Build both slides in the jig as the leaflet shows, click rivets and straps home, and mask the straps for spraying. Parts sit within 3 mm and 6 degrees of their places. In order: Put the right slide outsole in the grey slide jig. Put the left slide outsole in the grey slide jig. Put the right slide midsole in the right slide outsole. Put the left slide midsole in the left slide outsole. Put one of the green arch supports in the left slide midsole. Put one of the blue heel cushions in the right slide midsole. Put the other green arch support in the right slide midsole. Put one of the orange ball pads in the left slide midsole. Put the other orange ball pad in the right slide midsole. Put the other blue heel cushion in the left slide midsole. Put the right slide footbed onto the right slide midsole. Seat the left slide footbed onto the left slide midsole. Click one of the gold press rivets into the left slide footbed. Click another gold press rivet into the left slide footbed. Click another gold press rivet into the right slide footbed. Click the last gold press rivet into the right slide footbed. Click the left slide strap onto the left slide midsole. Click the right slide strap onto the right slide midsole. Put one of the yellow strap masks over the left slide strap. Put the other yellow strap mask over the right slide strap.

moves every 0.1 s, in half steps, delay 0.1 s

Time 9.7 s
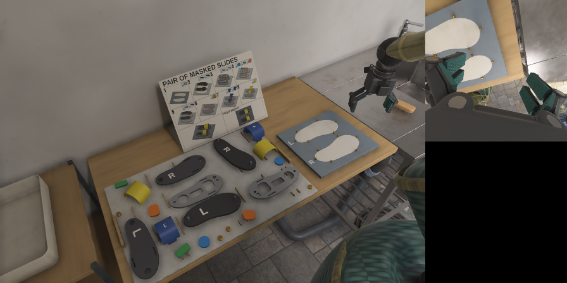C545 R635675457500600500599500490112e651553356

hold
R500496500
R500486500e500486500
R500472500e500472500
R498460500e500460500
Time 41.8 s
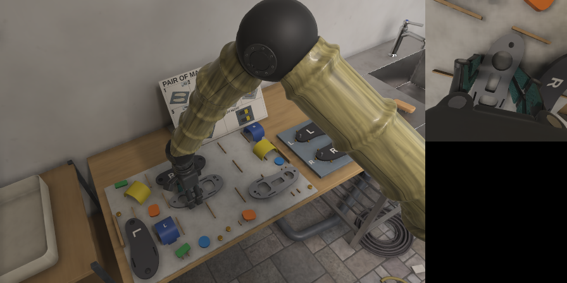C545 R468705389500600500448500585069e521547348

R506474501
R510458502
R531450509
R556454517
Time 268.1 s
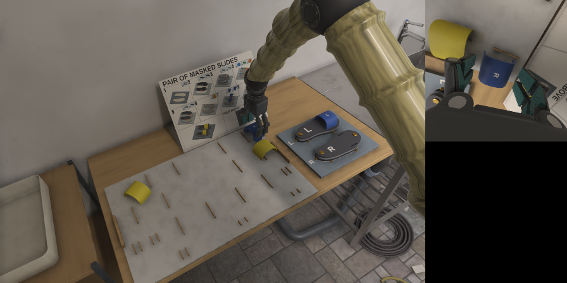C545 R530693462501600501446500584085e552548383

R502468500e504484486
R500494500e495498495
R498508500e496504501
R500510498
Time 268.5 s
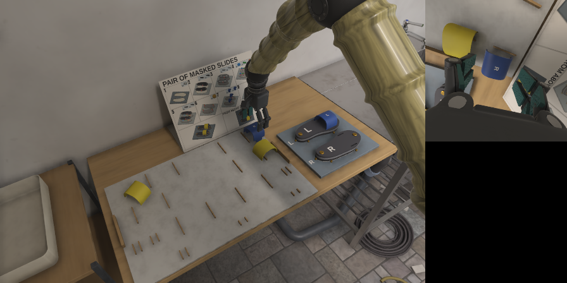C545 R530688462500600500445500584085e554544381

R500508498
R500506498
hold
hold
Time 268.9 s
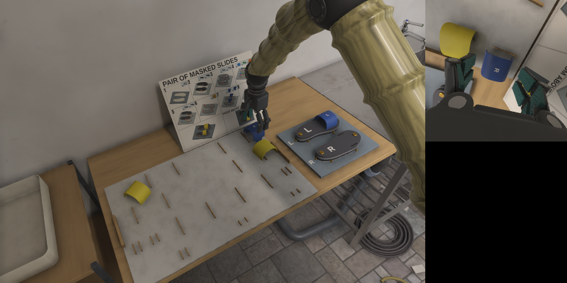C545 R530689462500600500445500584085e554545381

R500500500
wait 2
R498500498
R498514500
R498530500
R500542502
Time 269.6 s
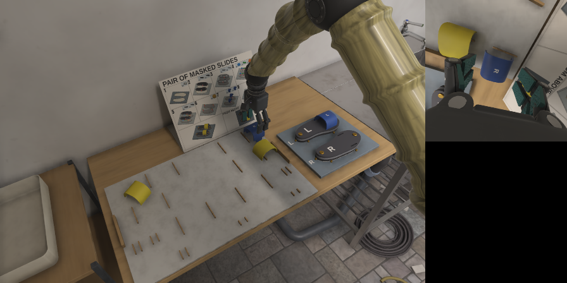C545 R530691462500600500445500584085e553545382

R500542500
R500536498500500502500
R498526498500500502476
R500512498
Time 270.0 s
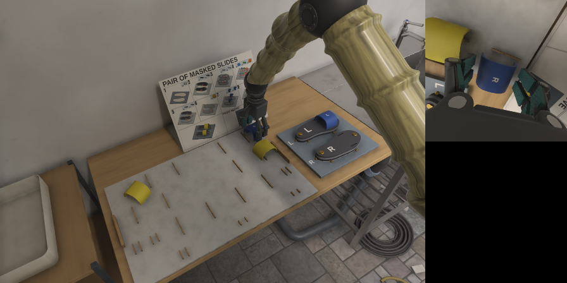C545 R530700462500600499445500584085e553551387

hold
hold
hold
R502496500
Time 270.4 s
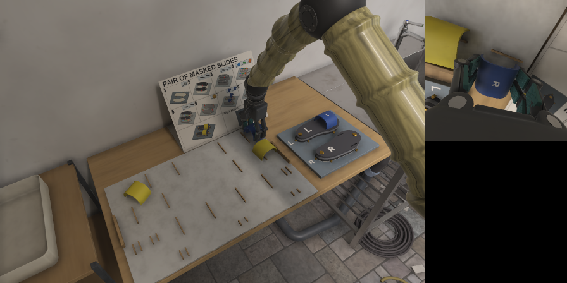C545 R530701462500600499445500584070e553552387

R502490500
R502470500e498484484
R507448497
R526436492
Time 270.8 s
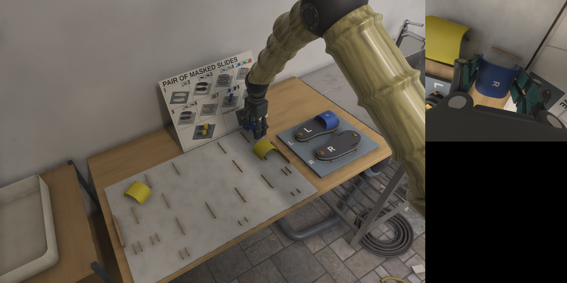C545 R531698463500600500446500584070e553550386

R555436486
R590452481500502500500
R615468477e565452488
R626482473498504498500
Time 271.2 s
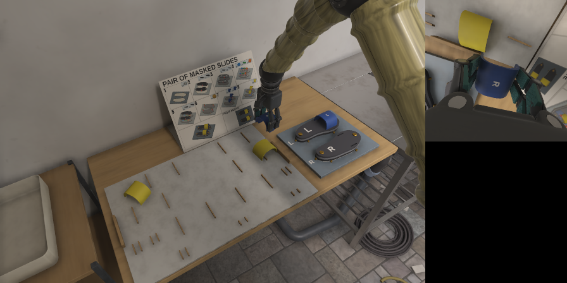C545 R545686460499600500446499584070e562539381

R626488471498504498500
R628492471500504498500
R630492471500504500500e574470495
R632492472500504498500
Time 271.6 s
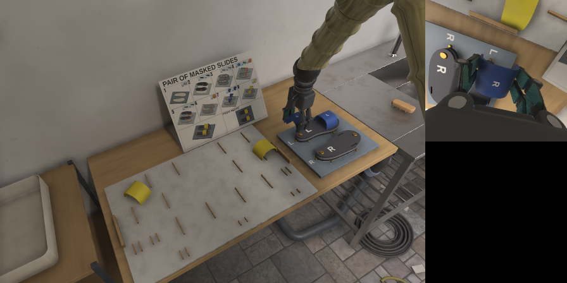C545 R572683454499600500449499586070e579531380

R630492471498504498500
R628490471498504498500
R628492473e572482491
R615500475500502498500e563490496
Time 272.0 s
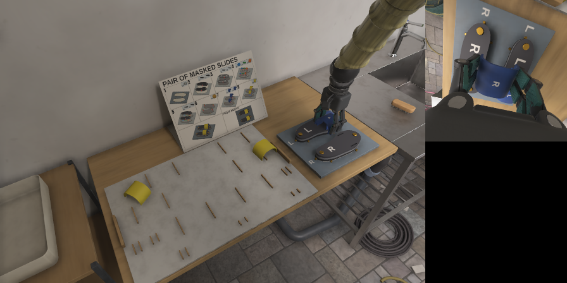C545 R600682448499600500451500587070e597525379

R594510480500502498500e540500504
R561524487e508512515
R531536493e498520524
R512530498e497518522
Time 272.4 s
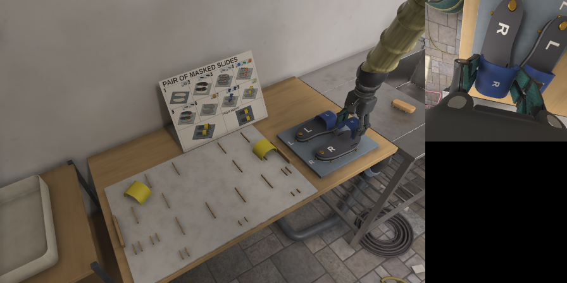C545 R618686444499600500452500588070e607526381

R504518499
R500508498
R498506498
R498504498
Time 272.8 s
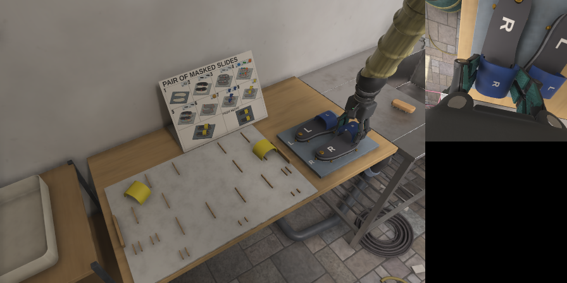C545 R619689444500600500452500588070e607528383

R500504500
R500502500
R500500498
R498500498
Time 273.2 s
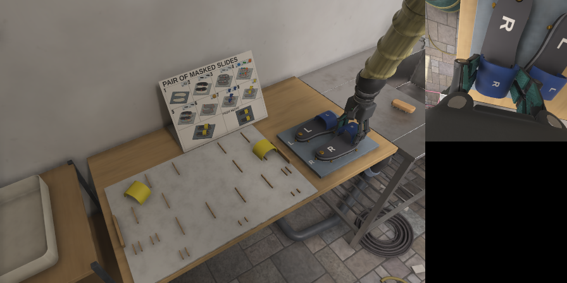C545 R619690444500600500452500588070e608528384

hold
hold
hold
R498504498
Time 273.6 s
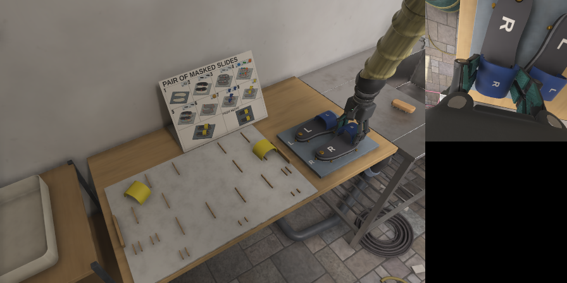C545 R618691444500600500452500588070e608529384

R496510497500502500500
R496510497
R498508500
hold
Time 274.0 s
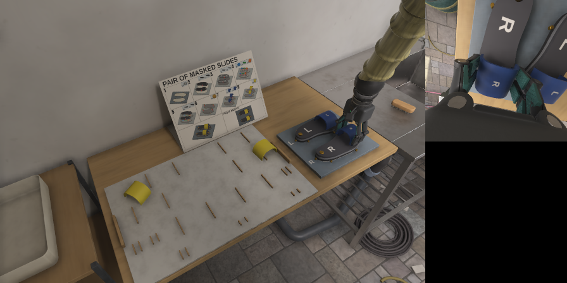C545 R618692444500600500453500588070e607530385

R500502498
R500502498
R498504498
hold
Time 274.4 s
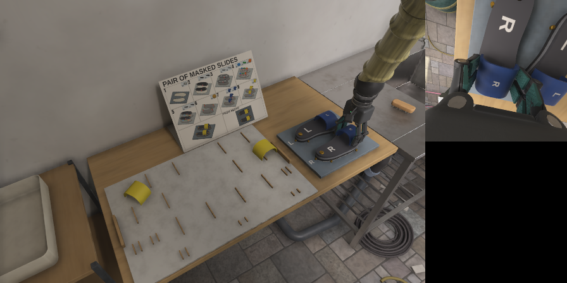C545 R618693444500600500453500588070e608530386

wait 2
R500496500
R500490498
R500490498502500498500
hold
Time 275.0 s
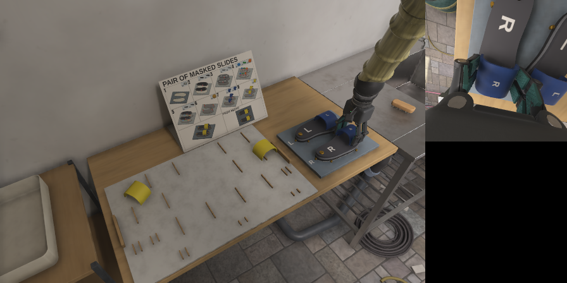C545 R618693444500600500453500588070e608530385

R500500500
R500502500
R500504500
R500502498
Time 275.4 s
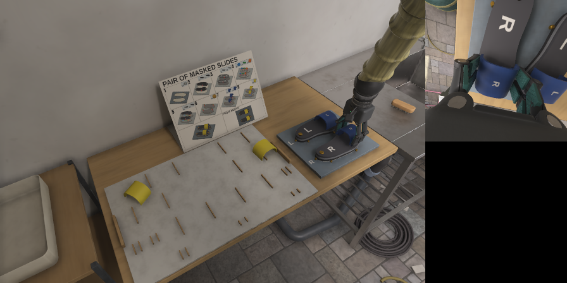C545 R618693444501600500453500588070e607530385

R500502498
hold
R500502500
hold
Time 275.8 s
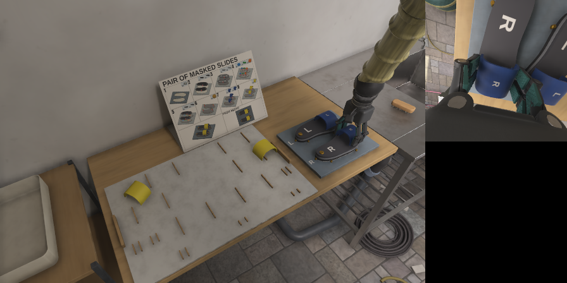C545 R618693444501600501453500588070e607530386

hold
hold
R498502498
R498504498
R500506498
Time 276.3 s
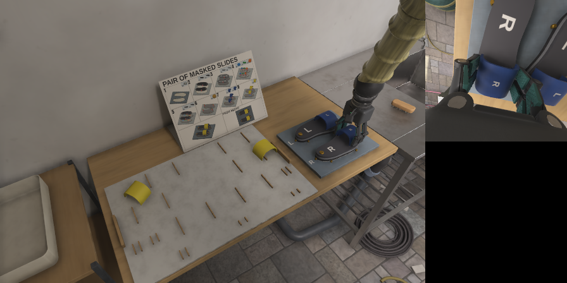C545 R618694444501600501453500588070e607530386

R500508500
R500510498
R500514498
R500520498
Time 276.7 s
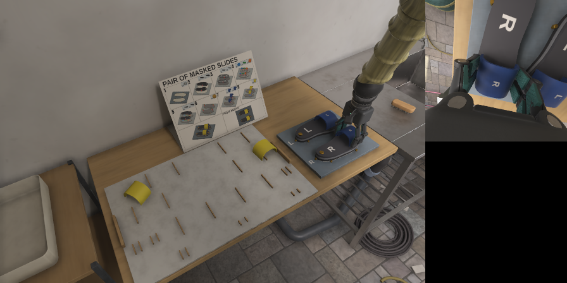C545 R618695444500600501453500588070e607531387

R500526498
R500530498
R500532500
hold
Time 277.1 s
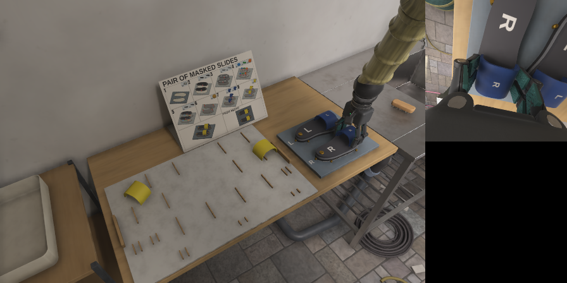C545 R618695444500600501452499588070e608532388

hold
R500514500
hold
hold
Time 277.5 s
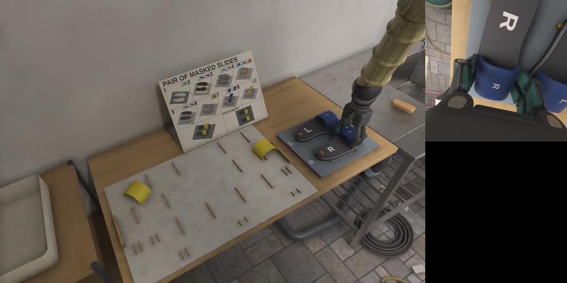C545 R618697444501600500452500588070e608533389

R500518500
R500520500
hold
R500522500
hold
R500524500
hold
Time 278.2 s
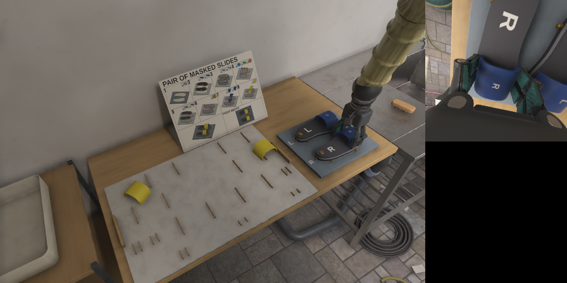C545 R618697444501600500452500588070e608533389

hold
R500510498
R500498498
R498482498
R498468498
R498464498502500500500
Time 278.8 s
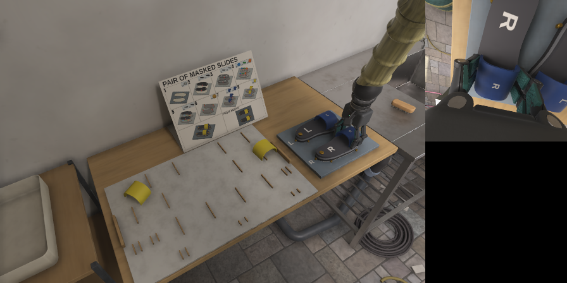C545 R618696444501600500453500588070e608532387

R498472498
R500484500
R500494502
hold
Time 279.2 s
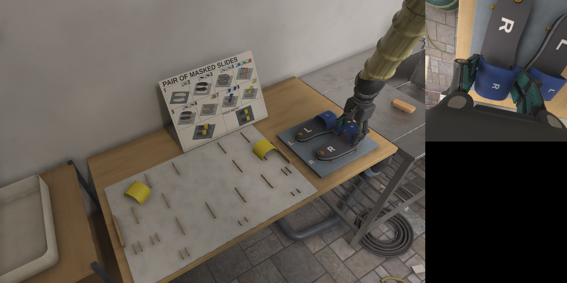C545 R618690443501600501453499588070e608528384

hold
hold
R496478497
R490460500
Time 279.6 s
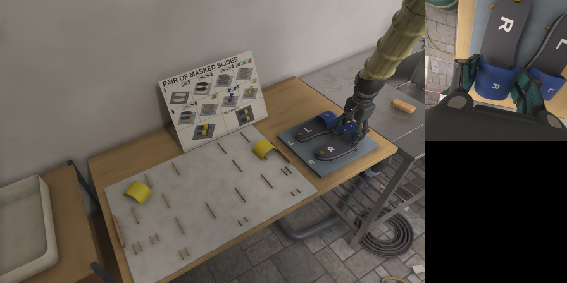C545 R618690444500600501453499588070e608528384

R465458505e466480473
R436470510e448492484
R402488519500498500500e432504496
R381504524e422516504
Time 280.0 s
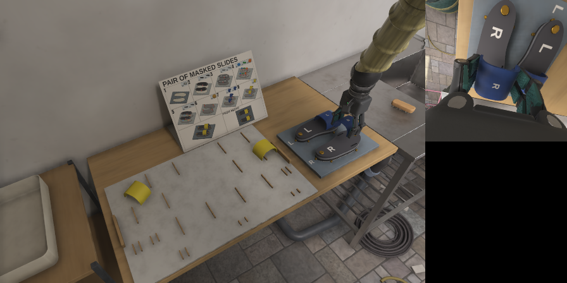C545 R611683445501600501453499588070e601525379

R377512526500496500500
R373510525
R373508525500496502500e426526507
R373510525500496502500e424530505
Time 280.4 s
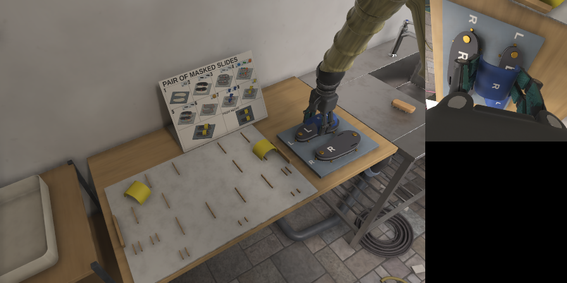C545 R584685451501600501451500587070e583529380

R370512527502494502500e427532503
R372512527e429536501
R372510527500496502500e429538501
R377512526
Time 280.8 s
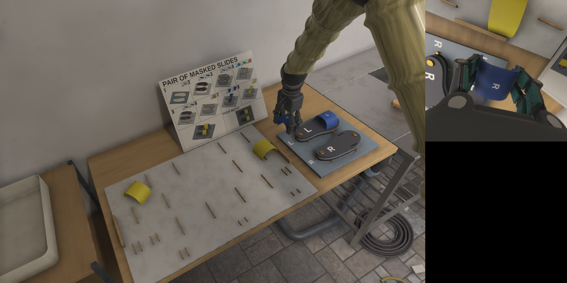C545 R557687457501600501448500585070e566536380

R391522522502498500500
R412534519502498502500
R446542512
R477546507e481536519
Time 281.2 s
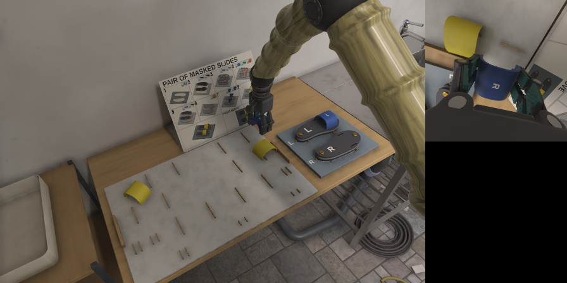C545 R533692461502600500446501584070e552546381

R493536503e488524514
R500522500e497514510
R502512498e499508506
R502510498e499508506
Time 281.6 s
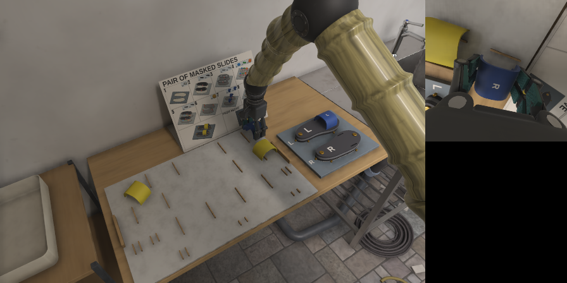C545 R530701463500600500446500584070e549552385

R500506500e499504504
R500506500e499504504
R500504498e500502502
R500502498e500502502
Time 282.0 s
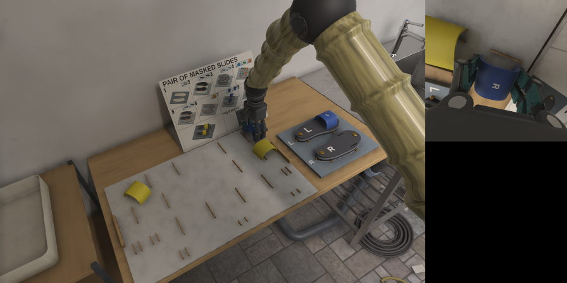C545 R530703463500600501446500584070e548553386

Re500502500
hold
hold
hold
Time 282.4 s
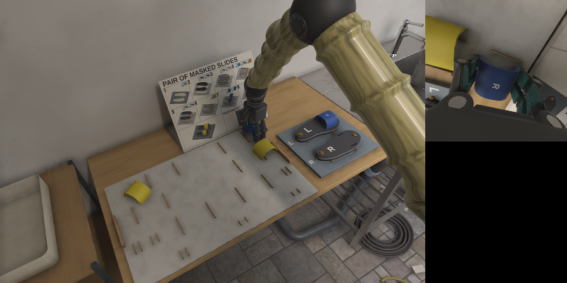C545 R530703462500600500446500584070e548553385

R500502498500500500510
R500502498500500500509
hold
R500498500
R500486500
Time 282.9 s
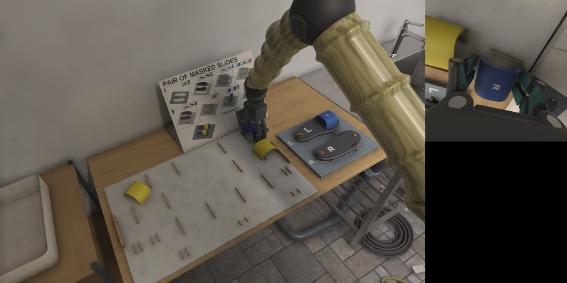C545 R530703462500600500446500584079e548554386

R500466498
R501446496502500500506
R501428496
R503432496500500500500
